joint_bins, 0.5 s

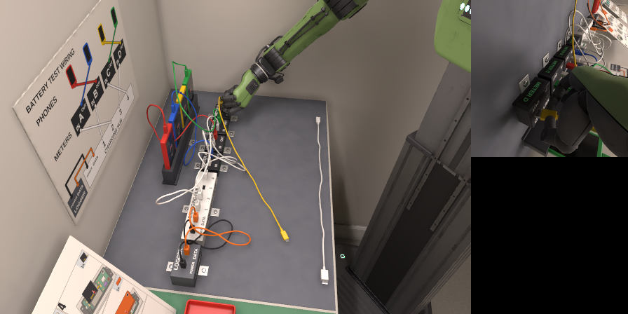R joints -28 42 43 43 -34, 226 -589 48, 58 -62 -52, 65 74 -16, 4, tips 16 33 107, 20 59 109, 6 45 62, -10 43 55. Torso joints 925. Base. Camera 692 256 824, -36 -59 -73, -85 52 0

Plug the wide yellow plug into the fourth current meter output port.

128 128 129 128 128 0 128 129 128 128 127 128 128 128 128 128 128 128 128 128 128 128
